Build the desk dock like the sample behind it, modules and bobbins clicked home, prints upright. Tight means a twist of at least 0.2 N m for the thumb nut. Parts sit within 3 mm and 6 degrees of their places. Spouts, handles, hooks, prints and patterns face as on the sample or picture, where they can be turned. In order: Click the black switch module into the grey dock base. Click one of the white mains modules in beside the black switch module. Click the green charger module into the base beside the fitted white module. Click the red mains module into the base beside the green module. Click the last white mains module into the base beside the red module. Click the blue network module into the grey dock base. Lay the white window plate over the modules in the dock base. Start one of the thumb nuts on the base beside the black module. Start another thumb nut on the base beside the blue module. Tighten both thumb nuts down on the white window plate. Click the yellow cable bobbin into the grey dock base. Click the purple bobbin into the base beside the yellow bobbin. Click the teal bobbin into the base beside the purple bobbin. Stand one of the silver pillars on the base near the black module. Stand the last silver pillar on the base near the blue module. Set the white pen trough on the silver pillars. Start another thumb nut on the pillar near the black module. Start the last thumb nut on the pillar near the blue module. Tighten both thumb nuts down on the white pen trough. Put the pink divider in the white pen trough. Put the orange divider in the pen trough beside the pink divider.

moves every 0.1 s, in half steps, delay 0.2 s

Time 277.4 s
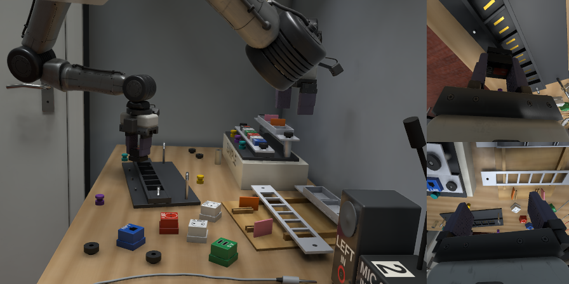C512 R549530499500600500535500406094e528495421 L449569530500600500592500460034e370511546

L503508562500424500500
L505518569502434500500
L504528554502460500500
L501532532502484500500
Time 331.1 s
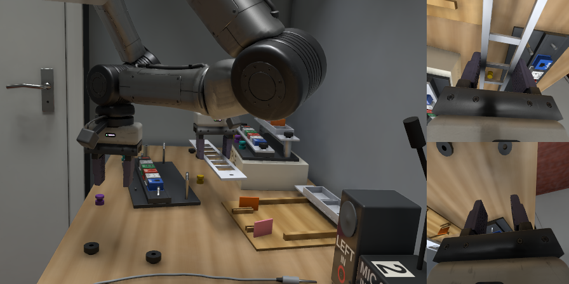C512 R455560435500600500400500500042e521503387 L499560496501600500403501476054e444514556

L398504566500496500500
L401510564
L409520561500498502500
L426540548
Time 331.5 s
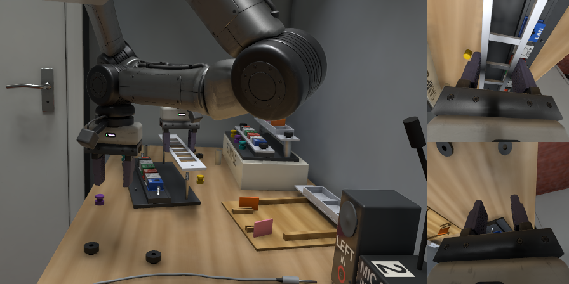C512 R455560435500600500400500500042e521503387 L476560510501600500404500473054e423508572

L445556536502498500500
L468560520
L485550509
L498528502
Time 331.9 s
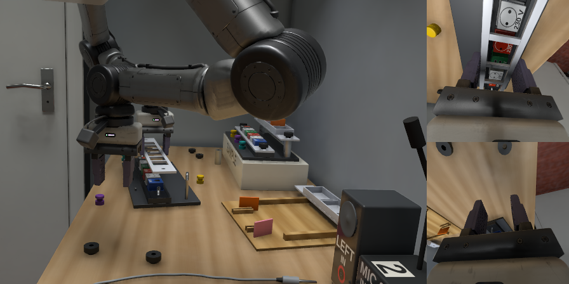C512 R455560435500600500400500500042e521503387 L461567520500600500404500472054e408501580

hold
hold
hold
hold
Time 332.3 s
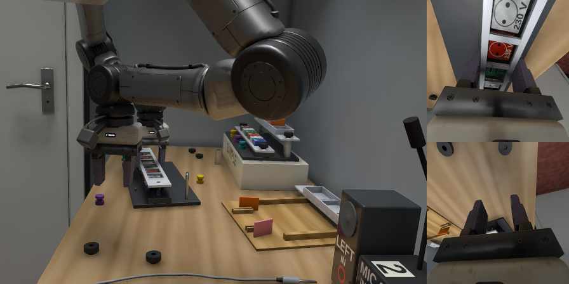C512 R455560435500600500400500500042e521503387 L458575522500600500404500471054e406502579

L500504500
L500508500
L500512500
L500514500
hold
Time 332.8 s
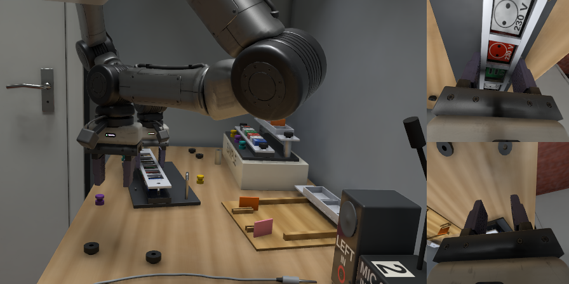C512 R455560435500600500400500500042e521503387 L458576522500600500404500471054e406502578

hold
hold
L500512500
L500524500
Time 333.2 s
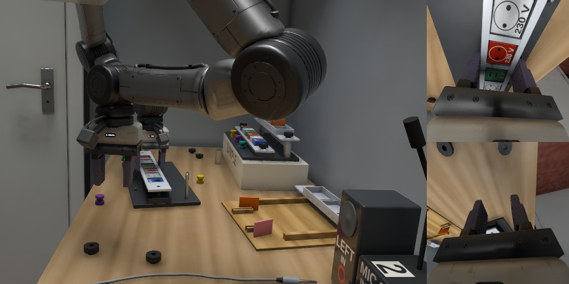C512 R455560435500600500400500500042e521503387 L458578522500600500404500471054e406502578

L500522500
L500512500
L500506500
L500502500
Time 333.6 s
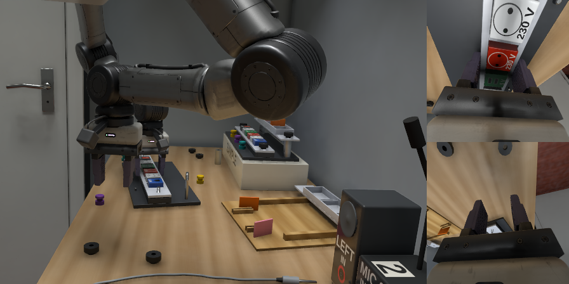C512 R455560435500600500400500500042e521503387 L458582522500600500404500471054e407504577

hold
hold
L500500500500500500500
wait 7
L500500500500500500510
L500500500500500500508
hold
hold
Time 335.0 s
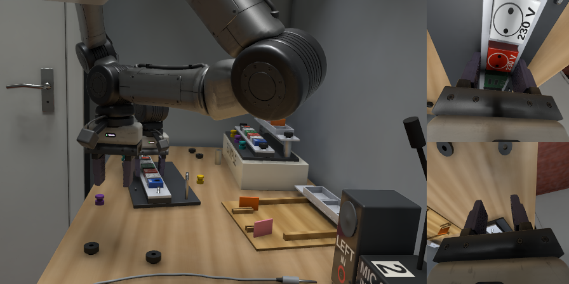C512 R455560435500600500400500500042e521503387 L458582522500600500404500471054e407504576

L500498500
L500488500
L500474500
L500458500
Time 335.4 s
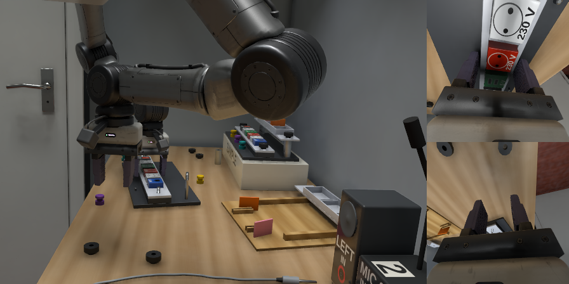C512 R455560435500600500400500500042e521503387 L458582522500600500404500471062e407504576

L500452502
L500458502
L500470500
hold
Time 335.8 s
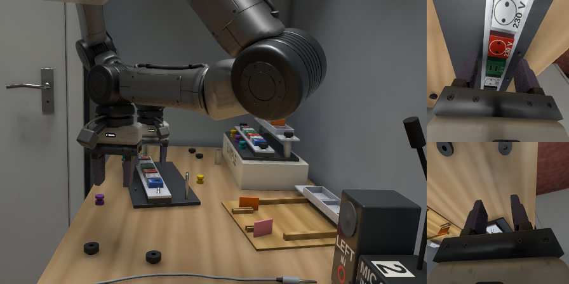C512 R455560435500600500400500500042e521503387 L458573522500600500404500471062e406501579

L500496500
L500500500500500500479
hold
hold
hold
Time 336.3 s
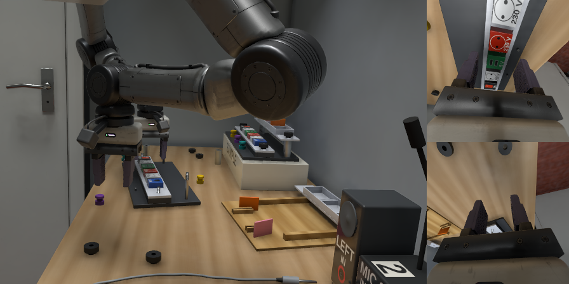C512 R455560435500600500400500500042e521503387 L458570522500600500404500471062e406500580

hold
hold
hold
hold
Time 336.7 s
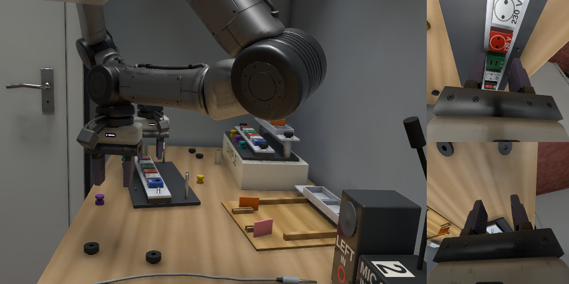C512 R455560435500600500400500500042e521503387 L458570522500600500404500471041e406500580

L502500500
L508500505500498498500
L519502514502494496500
L536504527506486494500
L555506540509480493500e509510491
L572506554509472491500e511514489
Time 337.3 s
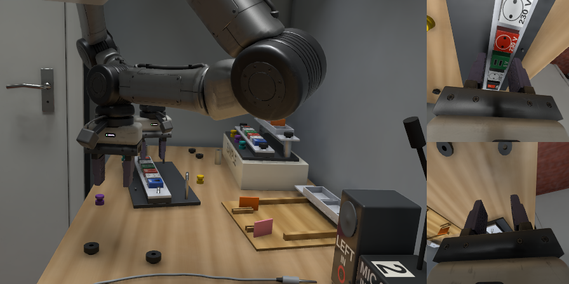C512 R455560435500600500400500500042e521503387 L460570523501600501405501469041e406500580

L583504569509466489500e515514487
L594500586511458487500e517514487
L596496600511452485500e519516485
L594492612511446485500e521518484
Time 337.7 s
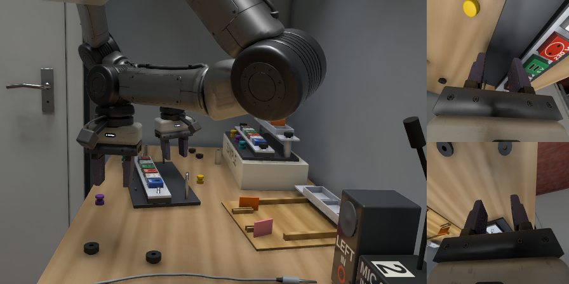C512 R455560435500600500400500500042e521503387 L474571534507599508413510452041e409502578

R500500500 L587486623509440485500e522516482
L576484632507436485500e522516482
L559484639503432486500e522518480
L539486642501428486500e522518480
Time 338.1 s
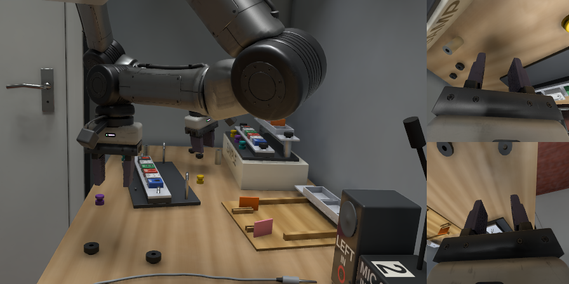C512 R455560435500600500400500500042e521503387 L494570557512598519440522423041e414506575

L519490638497426488500e520516479
L500498628495428490500e520516479
L481506615491430491500e518516479
L466514600489430493500e518514479
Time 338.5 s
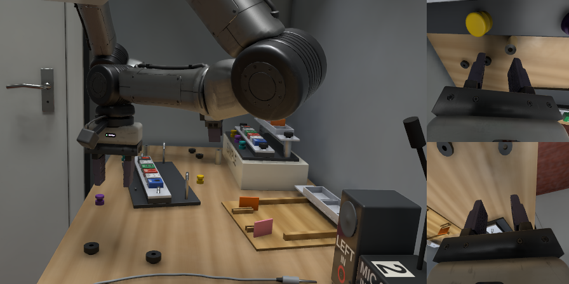C512 R455560435500600500400500500042e521503387 L503567590509597524495525403041e419509571

L457520583484434495500e516512479
L453528564484440497500e516512481
L450532548484446497500e511512483
L449534532484452497500e509510483
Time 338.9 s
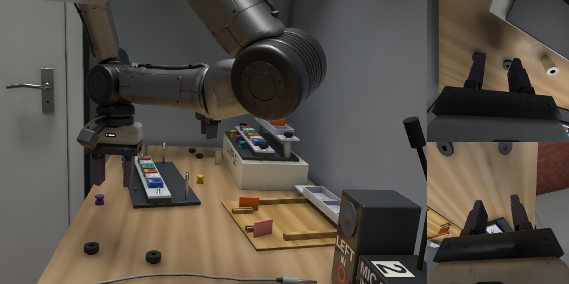C512 R455560435500600500400500500042e521503387 L497569609503598518538516409041e423512566

L454532520484458499500e507508485
L463530511486466501500e507506489
L471524506490474501500e505506492
L480516502492482499500e503504492
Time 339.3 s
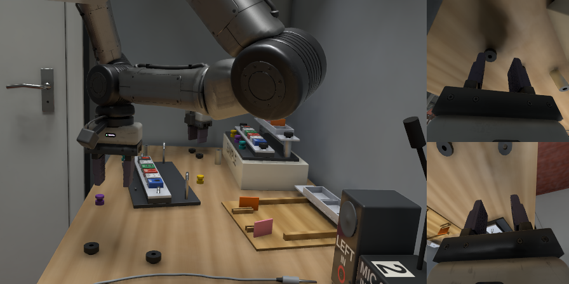C512 R455560435500600500400500500042e521503387 L486577617500600505570503429041e425514563

L488510499
L496504500
hold
hold
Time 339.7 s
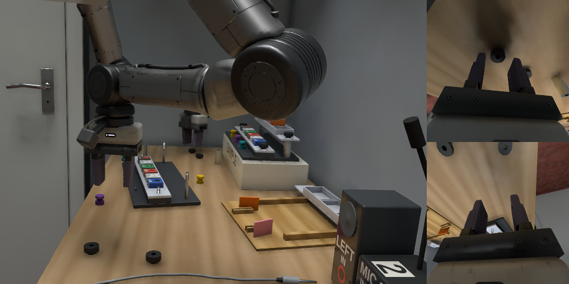C512 R455560435500600500400500500042e521503387 L482581617500600500578500437041e426515562

hold
L500502500
L500514502500498500500
L502526502
L502530500500500500500
L500526500500500500460
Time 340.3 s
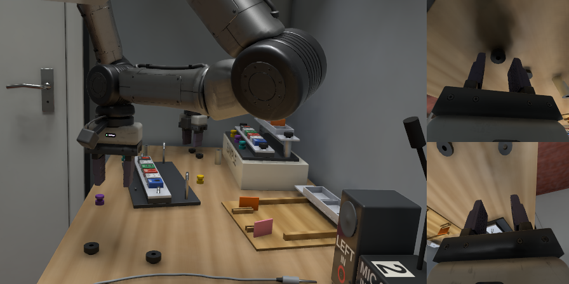C512 R455560435500600500400500500042e521503387 L482582617500600500578500437041e426515562

L500516500
L500508500
hold
hold
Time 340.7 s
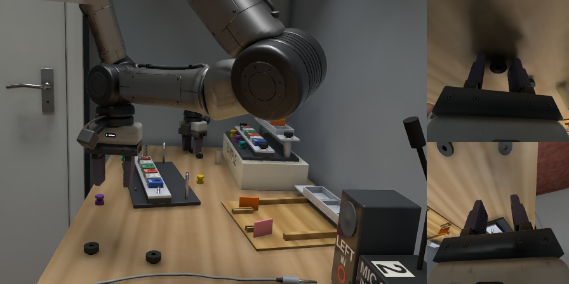C512 R455560435500600500400500500042e521503387 L483587617500600500578500438041e429515562

hold
hold
hold
L500478500
L498450496
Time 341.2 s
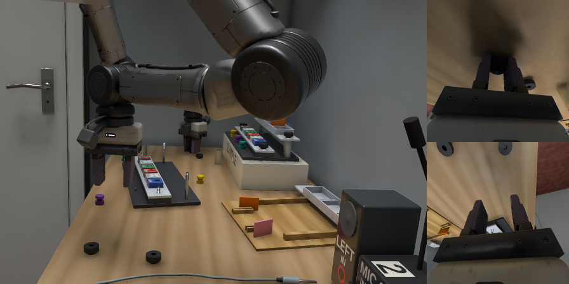C512 R455560435500600500400500500042e521503387 L483587617500600500578500438026e429515562

L491422487500496500500
L478406470500492500500
L460418443500488500500
L446442418498484502500
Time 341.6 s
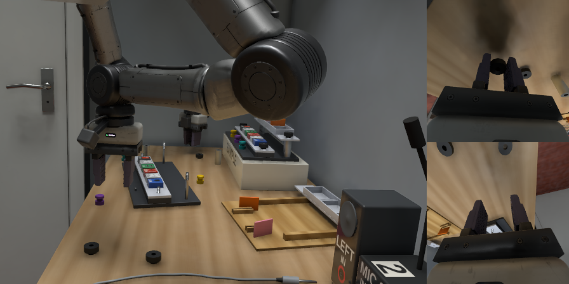C512 R455560435500600500400500500042e521503387 L482578616500600500579500438026e423516561

L436470399498482502500
L434490394500480500500
L432500394500480500500
L432502394498482500500
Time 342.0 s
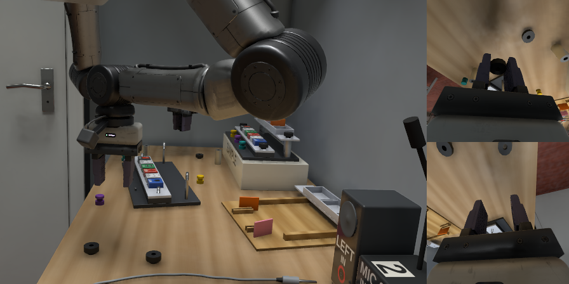C512 R455560435500600500400500500042e521503387 L474565603500600500584500446026e407521550

L432504396498482500500
L434510398500482502500
L441522409500486502500
L452534424500492500500
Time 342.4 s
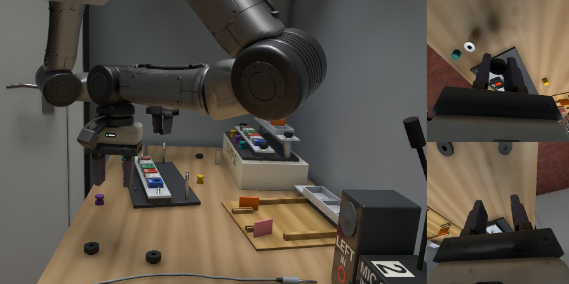C512 R455560435500600500400500500042e521503387 L458564578501600500591499459026e391524531

L468542449498496500500
L484542475
L495526492
L500510498
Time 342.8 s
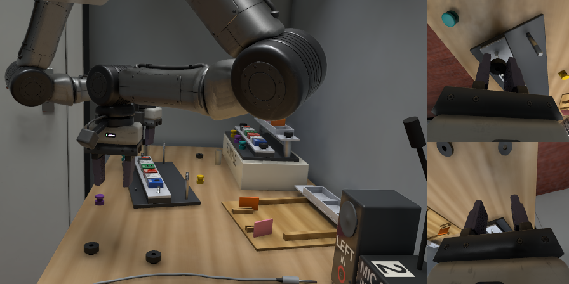C512 R455560435500600500400500500042e521503387 L447571562500600500594500466026e380522515

L500502500
hold
hold
hold
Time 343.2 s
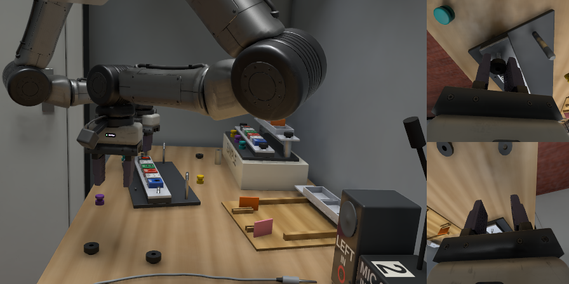C512 R455560435500600500400500500042e521503387 L446574561500600500594500466026e380522514

L502504502
L502508502
L502512502
L500514500
hold
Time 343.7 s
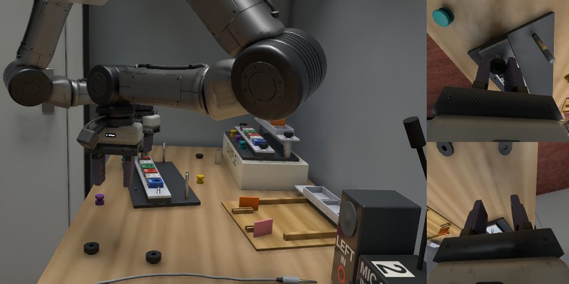C512 R455560435500600500400500500042e521503387 L447575561500600500594500466026e380523514

hold
L500502500
hold
hold
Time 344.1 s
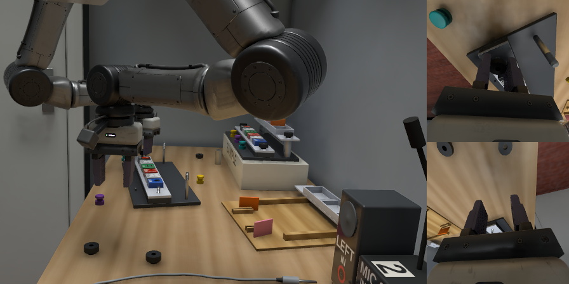C512 R455560435500600500400500500042e521503387 L447577561500600500594500466026e381523514

L500506500
L500512500
hold
hold
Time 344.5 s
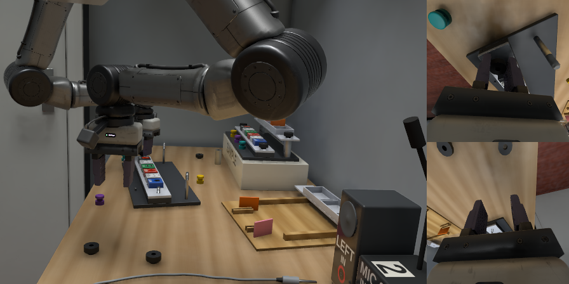C512 R455560435500600500400500500042e521503387 L447578561500600500594500466026e381523514

L500502500
hold
R500502498
R495512490e486508475
R490524477500502500500e470514453
R483542459500506500500e463514441
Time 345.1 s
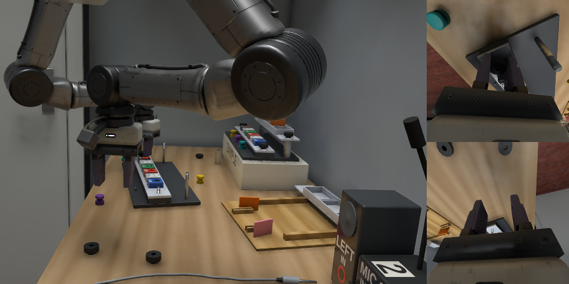C512 R455561434500600500400500500042e521503387 L447578561500600500594500466026e381523514

R480556450500508500500e452514428
R478564448500508500500e453512434
R480562454500506500500
R488550469
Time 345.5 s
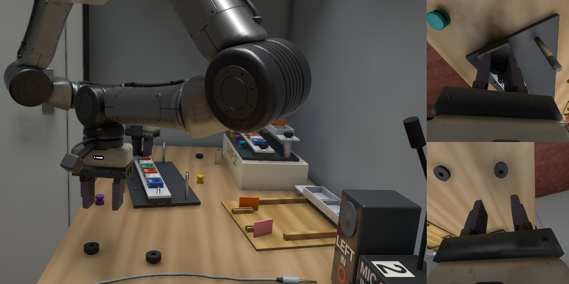C512 R451570426500600499400500504042e513506375 L447578561500600500594500466026e381523513

R493536481e479506480
R498520494e483504483
Re493502491
hold
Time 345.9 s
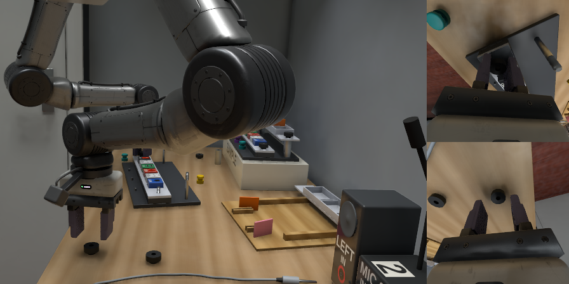C512 R449580420500600500400500506042e507508368 L447578561500600500594500466026e381523513

hold
R500512500
R500526500
R500530500
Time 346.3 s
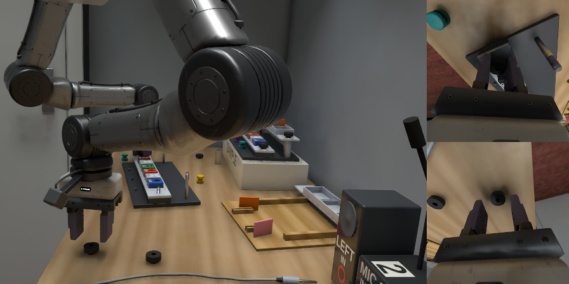C512 R449581420500600500400500506042e506508367 L447578561500600500594500466026e381523514

R500526500502502500460
R500518498502502500460
R500508498500500500460
hold
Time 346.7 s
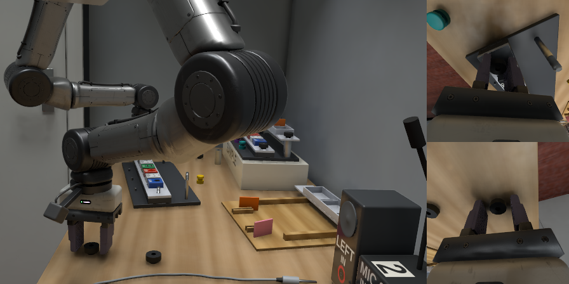C512 R449586420500600500400500507042e505509368 L447578561500600500594500466026e381523514

R500500500500500500465
hold
hold
hold
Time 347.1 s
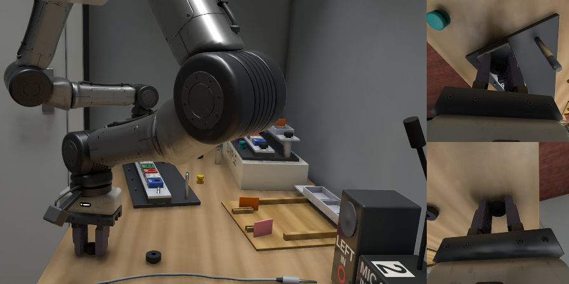C512 R449587420500600500400500507026e504509368 L447578561500600500594500466026e381523514

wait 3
R502482502
R503462508
R511450533500502500500
R521448562500504500500
R529456587500508500500
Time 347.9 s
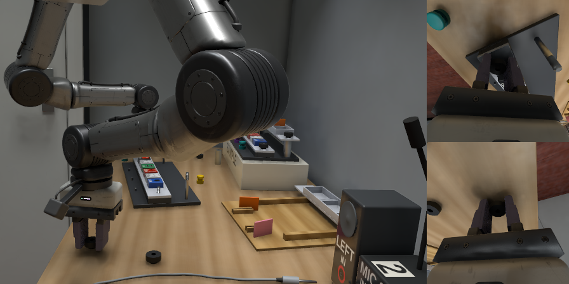C512 R449583420500600500400500507026e505509368 L447578561500600500594500466026e381523514

R532468597498510500500
R536478603500510500500
R536482603500510500500
R536484603500512498500
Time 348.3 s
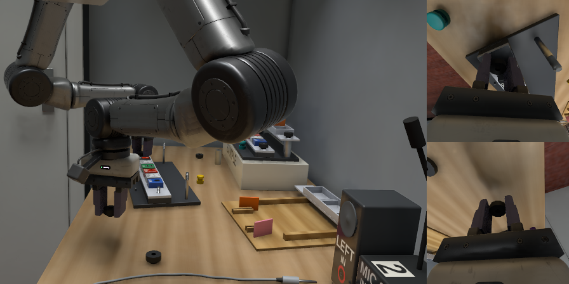C512 R454575434500600500401500511026e510510379 L447578561500600500594500466026e381523514

R534484603500512498500
R534486601502510500500
R534488599502510500500
R533498593500508500500
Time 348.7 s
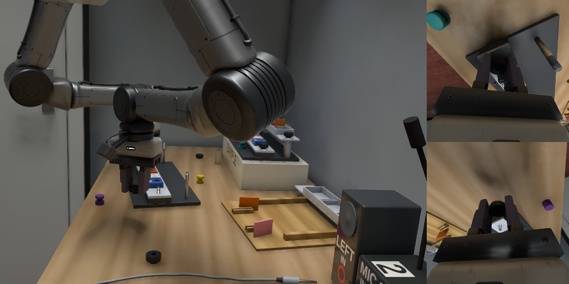C512 R462570459500600500402500520026e512512395 L447578561500600500594500466026e381523513

R528510582500506500500
R518522554
R510528527
R505520508
